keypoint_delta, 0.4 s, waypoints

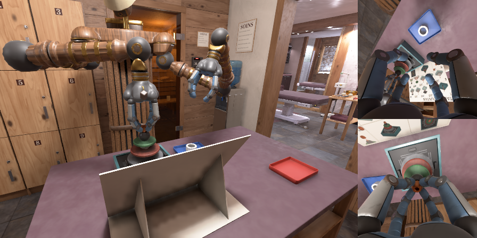R -138 239 618, 0 100 -1, -88 0 48, 23, tips 0 -22 178, 20 0 178, 0 21 177, -22 0 178. L 104 151 801, -30 94 -17, 82 34 46, 72, tips 0 46 179, 46 0 179, 0 -46 179, -46 0 179. Base. Camera 469, 0 32 95, 100 -1 0

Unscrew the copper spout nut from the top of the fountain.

R500499499500500490501499510t500497499i503500500m500504500r497500500 L501500500494499498502501502t500500500i500500501m500500501r500500501 B500500500
